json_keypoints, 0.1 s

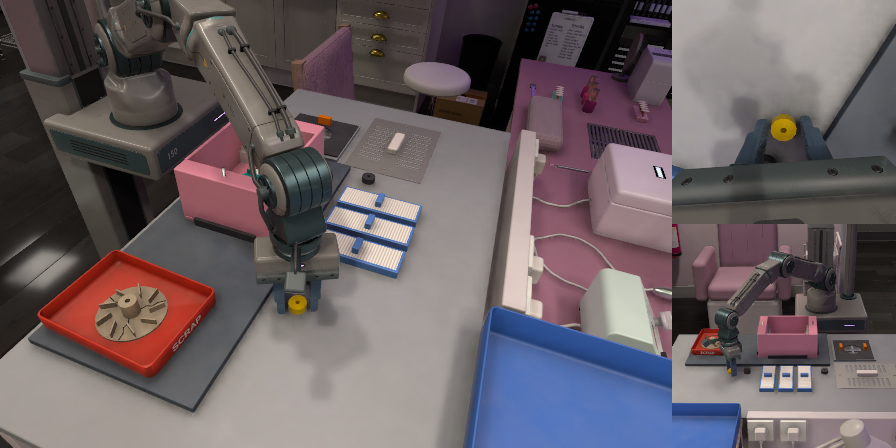R 624 -376 874, -1 0 -100, -88 -48 0, 38. Base. Camera 803 -760 1399, -24 72 -65, 94 35 5
{"arm": {"points": [624.6, -376.0, 994.1, 649.1, -361.8, 874.0, 598.6, -389.4, 874.2]}, "base": [0.0, 0.0, 0.000]}

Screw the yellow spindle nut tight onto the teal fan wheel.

{"arm": {"points": [624.5, -376.1, 994.6, 649.1, -361.8, 874.5, 598.6, -389.6, 874.7]}, "base": [-0.1, 0.0, 0.000]}
